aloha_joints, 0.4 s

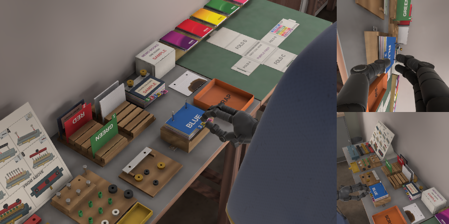R joints 19 55 -87 129 57 -31 25, 578 -157 908, 91 28 -31, 30 10 95, 11, tips 0 -17 177, 15 16 178, -15 16 178. Torso joints 844. Base. Camera -295 657 2028, 59 -44 -67, -59 -81 0
[0.336, 0.955, -1.517, 2.243, 0.994, -0.544, 0.438, 0.07, 0.000, -0.017, 0.177, 0.015, 0.016, 0.178, -0.015, 0.016, 0.178, 0.844, 0.000, 0.000, 0.000]

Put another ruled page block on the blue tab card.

[0.413, 1.086, -1.545, 2.304, 0.788, -0.487, 0.416, 0.08, 0.000, -0.017, 0.176, 0.015, 0.016, 0.178, -0.015, 0.016, 0.178, 0.845, 0.000, 0.000, -0.001]
